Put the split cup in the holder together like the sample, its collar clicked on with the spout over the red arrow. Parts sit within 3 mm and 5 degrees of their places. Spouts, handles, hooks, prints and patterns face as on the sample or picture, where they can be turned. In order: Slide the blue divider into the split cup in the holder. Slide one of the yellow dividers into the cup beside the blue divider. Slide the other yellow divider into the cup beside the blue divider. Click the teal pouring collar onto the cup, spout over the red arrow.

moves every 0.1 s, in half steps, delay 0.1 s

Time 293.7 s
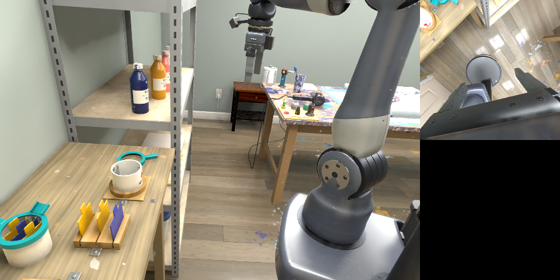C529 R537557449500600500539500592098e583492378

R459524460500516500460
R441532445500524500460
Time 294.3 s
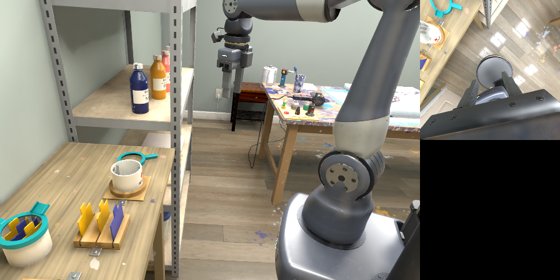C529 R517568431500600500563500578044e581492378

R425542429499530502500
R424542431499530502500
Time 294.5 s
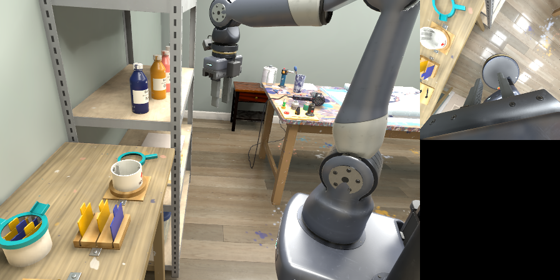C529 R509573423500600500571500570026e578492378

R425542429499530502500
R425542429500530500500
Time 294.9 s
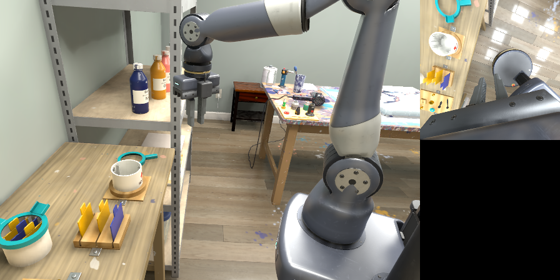C529 R493582407501600500585499552020e568494380

R424542431499532502500
R424542431499530502500
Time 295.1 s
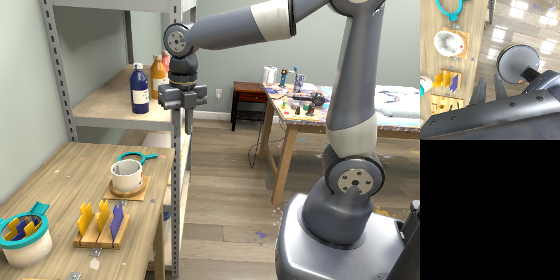C529 R484587399501600501591499542020e561496380

R425540429499530502500
R424540431499530502500
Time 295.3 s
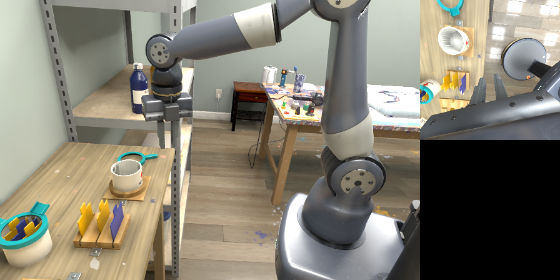C529 R476591391501600501595499531020e553498379

R424542431497532501500
R426542432497530501500
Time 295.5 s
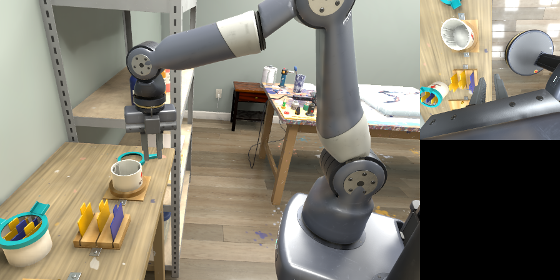C529 R468596384501600500598499520020e545502377

R430544433499528502500
R433548436500528500500
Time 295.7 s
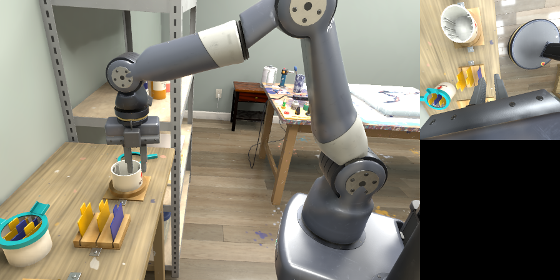C529 R460601376501600500600499509020e537506374

R449548453499522502500
R471542473499512502500
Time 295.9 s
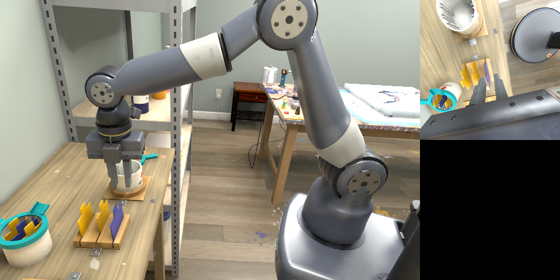C529 R454607370501600500600499500020e530511372

R489526490
R499510497
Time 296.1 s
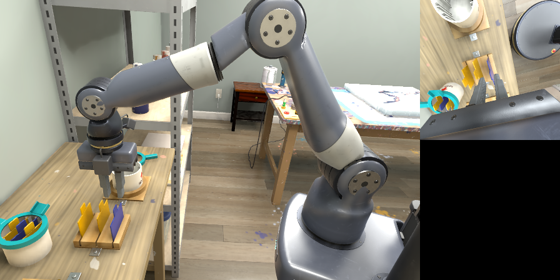C529 R452610369501600500600499498020e528513371

hold
hold
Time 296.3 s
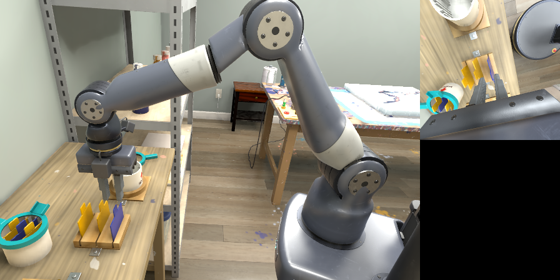C529 R452610368501600500600499498020e528513371

hold
R502498501500502500500
R502504501
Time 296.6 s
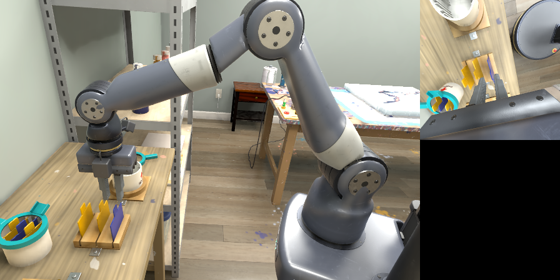C529 R452610369501600500600499498020e528513371

R506520496
R510536491497500501500
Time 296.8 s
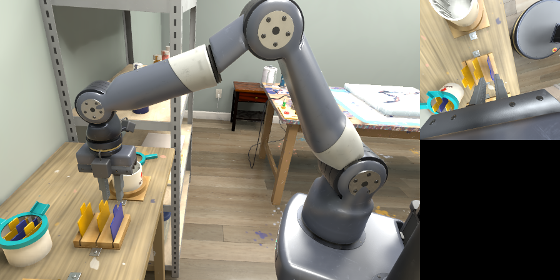C529 R452611368501600500600499497020e527513371

R507542492
R503538499500500500480
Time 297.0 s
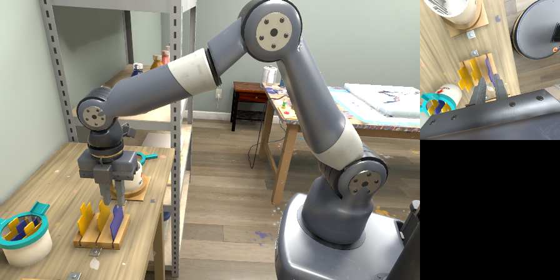C529 R453616367500600499600500497020e526514371

R502522501
hold
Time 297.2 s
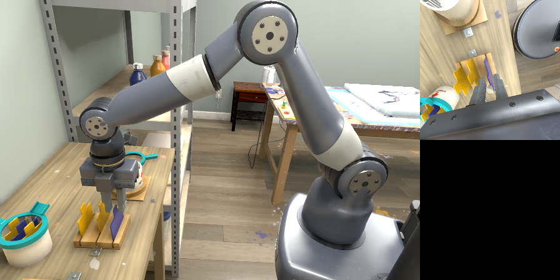C529 R453620367501600499600499497014e525516371

hold
hold
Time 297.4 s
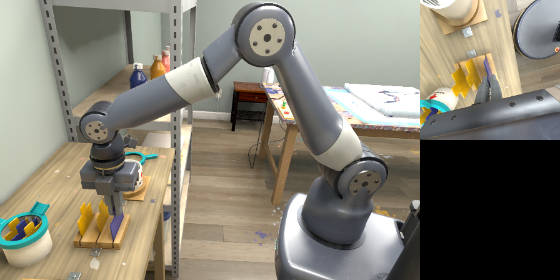C529 R453620367501600499600499497001e525516371

R501498503
R501492503
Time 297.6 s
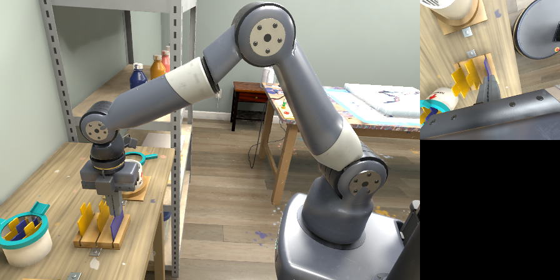C529 R453620367501600499600499497001e525516371

R501472503
R501446503
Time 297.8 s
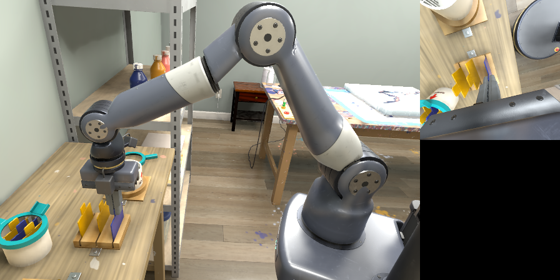C529 R453618367501600499600499497001e526515371

R502416505499496502500
R503400516499486502500
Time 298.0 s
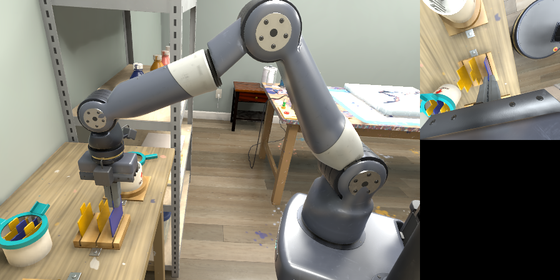C529 R453609367500600499600500498001e529512371

R499410540500462500500
R495438562500440500500
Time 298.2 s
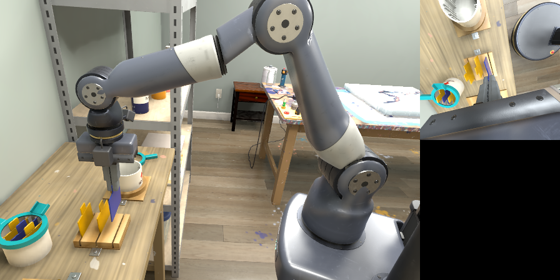C529 R453599371500600499599500511001e532509373

R491470573500428500500
R493492576500426500500
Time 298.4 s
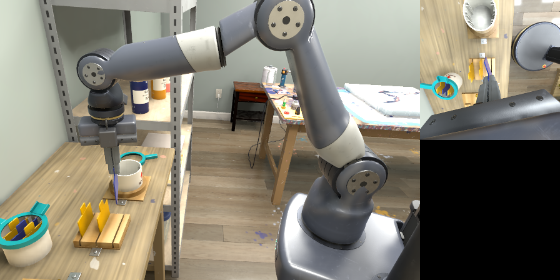C529 R451595379500600499593501537001e532509376

R493502576502424501500
R493504576502424501500
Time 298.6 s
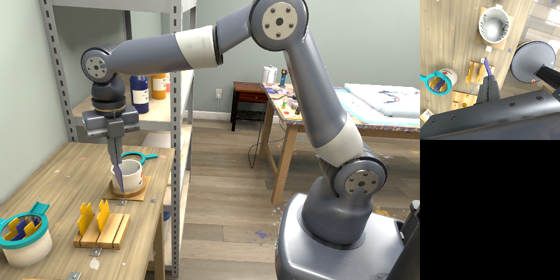C529 R450596387500600499579501561001e531510379

R493504576500424500500
R493504576500424500500
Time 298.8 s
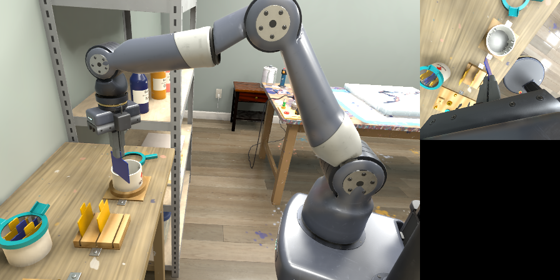C529 R449596396500600499558501581001e530512383

R493504574500426500500
R493504569500430500500
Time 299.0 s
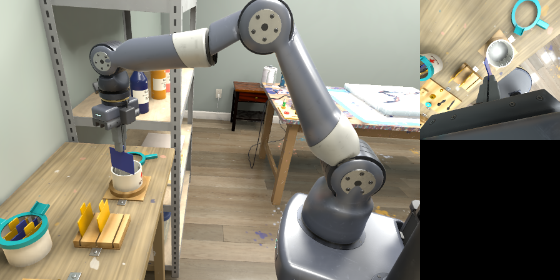C529 R448597404500600499533501594001e528514386

R495502556500444500500
R498500537502460501500
